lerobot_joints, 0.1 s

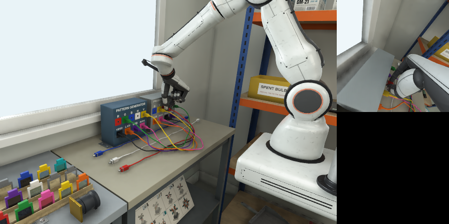R joints -7 24 105 -65 70 113, 636 -77 121, 17 -2 -99, -8 -100 0, 0, tips 21 52 176, 23 81 178, 9 64 89, -14 61 79, -31 59 72. Torso joints 486. Base. Camera 6 783 427, 56 -77 -30, -79 -61 6
{"j1.pos": -6.8, "j2.pos": 24.3, "j3.pos": 104.6, "j4.pos": -65.3, "j5.pos": 70.1, "j6.pos": 112.7, "grip.pos": 0, "thumb_x.pos": 20.6, "thumb_y.pos": 51.6, "thumb_z.pos": 176.4, "index_x.pos": 22.6, "index_y.pos": 80.6, "index_z.pos": 178.0, "middle_x.pos": 9.4, "middle_y.pos": 64.4, "middle_z.pos": 89.1, "ring_x.pos": -14.2, "ring_y.pos": 61.1, "ring_z.pos": 79.5, "little_x.pos": -31.2, "little_y.pos": 59.3, "little_z.pos": 72.2, "t1.pos": 486.2, "forward.pos": 0.0, "left.pos": 0.0, "turn_left.pos": 0.0}

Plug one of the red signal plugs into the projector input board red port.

{"j1.pos": -6.7, "j2.pos": 24.5, "j3.pos": 104.3, "j4.pos": -64.8, "j5.pos": 70.3, "j6.pos": 113.3, "grip.pos": 0, "thumb_x.pos": 24.6, "thumb_y.pos": 76.4, "thumb_z.pos": 167.4, "index_x.pos": 27.6, "index_y.pos": 55.6, "index_z.pos": 168.0, "middle_x.pos": 9.2, "middle_y.pos": 63.9, "middle_z.pos": 88.5, "ring_x.pos": -14.4, "ring_y.pos": 61.5, "ring_z.pos": 79.1, "little_x.pos": -30.6, "little_y.pos": 59.2, "little_z.pos": 72.3, "t1.pos": 486.3, "forward.pos": 0.2, "left.pos": 0.0, "turn_left.pos": 0.0}
